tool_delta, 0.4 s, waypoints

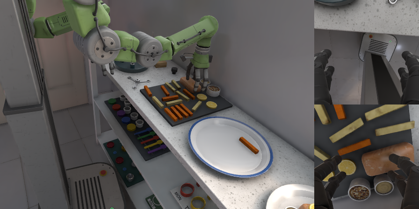R 220 500 901, 0 100 0, -21 0 98, 88, tips 19 -54 147, 18 50 147, -18 51 147, -18 -51 147. L -221 495 983, 0 100 0, 56 0 -83, 126, tips 18 74 147, 18 -74 147, -18 -74 147, -18 74 147. Base. Camera 565, 5 58 81, 100 -9 0

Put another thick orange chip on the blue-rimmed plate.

R500517490500500487538t500482499i500521500m500521500r500479500 L500500500500500501500
